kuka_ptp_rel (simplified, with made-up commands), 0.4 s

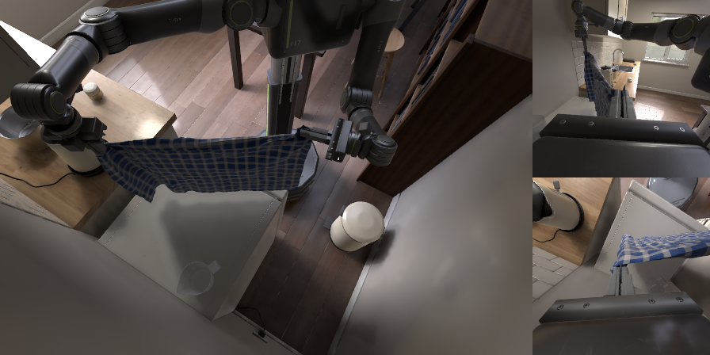R joints 15 92 71 86 -108 -3, 379 -681 462, -8 1 -100, 22 97 -1, 2. L joints 42 -16 79 86 -107 119, 453 -134 450, -54 -84 -5, -84 54 0, 2. Torso joints 934. Camera 836 -354 1103, -38 11 -92, 25 97 1

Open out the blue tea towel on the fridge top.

R: PTP_REL {A1 -1.21, A2 -0.83, A3 -1.86, A4 1.05, A5 1.26, A6 13.94}
R: GRIP(0.0)
L: PTP_REL {A1 0.40, A2 -0.32, A3 -3.79, A4 -0.19, A5 -1.51, A6 -3.26}
L: GRIP(0.3)
